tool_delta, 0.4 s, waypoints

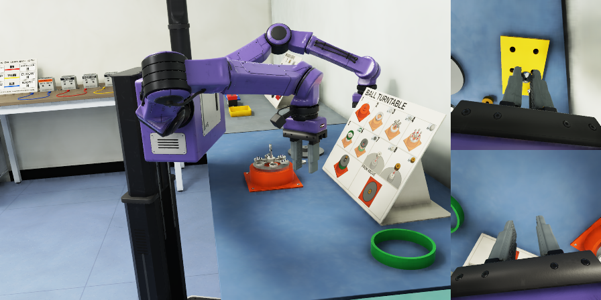R 171 373 1032, 0 100 0, -74 0 67, 34. L 488 435 1584, 0 100 0, 93 0 -37, 16. Base. Camera 1385, -2 30 96, 100 7 0

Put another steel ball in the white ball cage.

R500500500 L383411440501499542484 B500500500
